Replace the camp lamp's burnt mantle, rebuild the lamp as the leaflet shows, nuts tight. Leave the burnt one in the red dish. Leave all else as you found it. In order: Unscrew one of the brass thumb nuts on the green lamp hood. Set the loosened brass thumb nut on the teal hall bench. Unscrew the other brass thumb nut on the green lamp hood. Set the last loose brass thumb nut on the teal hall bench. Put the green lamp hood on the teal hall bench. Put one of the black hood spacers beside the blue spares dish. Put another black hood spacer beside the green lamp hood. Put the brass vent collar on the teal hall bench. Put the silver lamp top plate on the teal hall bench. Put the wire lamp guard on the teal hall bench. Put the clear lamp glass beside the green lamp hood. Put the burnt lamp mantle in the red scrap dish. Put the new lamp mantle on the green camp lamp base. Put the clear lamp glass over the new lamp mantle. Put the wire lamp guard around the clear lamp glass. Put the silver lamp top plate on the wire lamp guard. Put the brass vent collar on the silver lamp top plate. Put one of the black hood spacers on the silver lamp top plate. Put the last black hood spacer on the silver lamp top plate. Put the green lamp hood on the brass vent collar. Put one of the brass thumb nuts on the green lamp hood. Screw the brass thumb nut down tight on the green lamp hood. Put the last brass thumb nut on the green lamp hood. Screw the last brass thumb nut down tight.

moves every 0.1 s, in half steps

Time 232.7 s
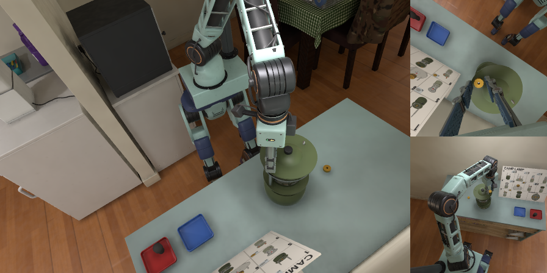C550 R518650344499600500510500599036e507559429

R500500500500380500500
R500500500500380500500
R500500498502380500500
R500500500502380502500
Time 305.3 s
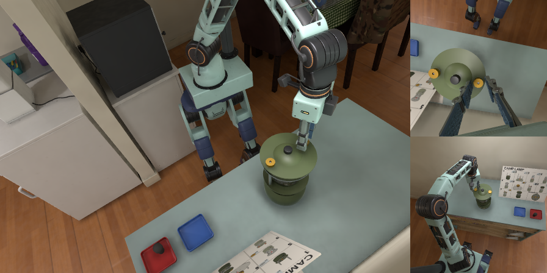C550 R543650359500600500555500583037e512557438

R500494500
R500482500
R498470502500496500500
R498466502500490500500
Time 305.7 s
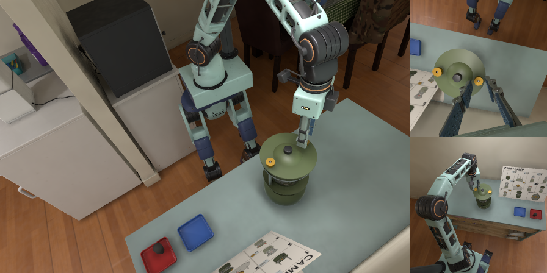C550 R543645359500600500554500584037e511556439

R488462508500474500540
R474458518500448500540
R458454532500428500540
R442452544500418502540
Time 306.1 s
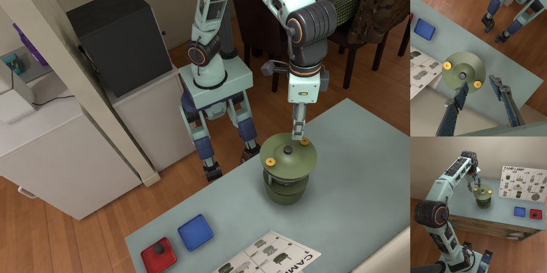C550 R538637363500600500522500598060e503552443

R434454552502416502530
R430458556502416502500
R436468550502418500500
R446480542502424500500
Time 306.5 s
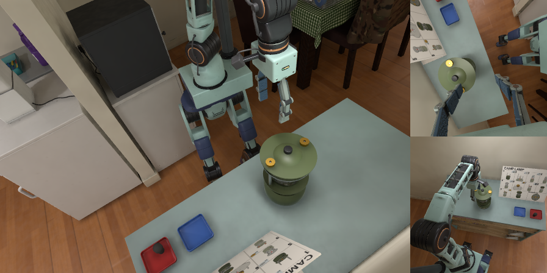C550 R522628375501600499454501589090e485545453

R460492530502436502500
R476500520502452502500
R490506510502470502500
R494508504500480502500
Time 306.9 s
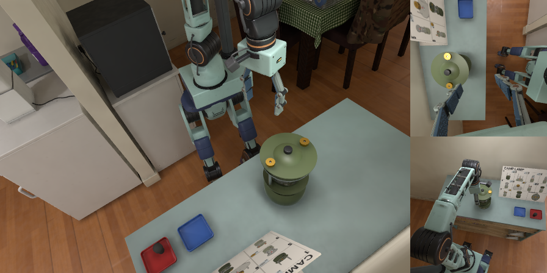C550 R517628379500600500428500569090e479544457

R496506502500490502500
hold
hold
hold
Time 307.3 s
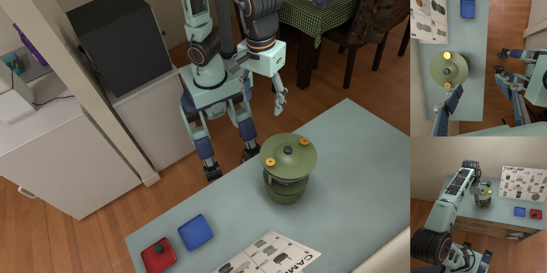C550 R517628379500600500426500567090e478544457

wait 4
R500502500
hold
hold
hold
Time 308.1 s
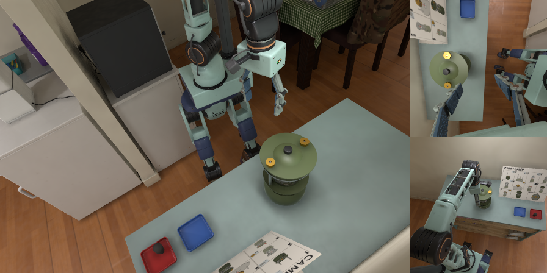C550 R517629379500600500426500567090e479544457

hold
hold
hold
hold
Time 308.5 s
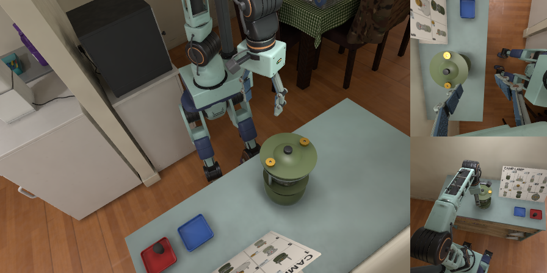C550 R517629379500600500426500567090e479544457

done
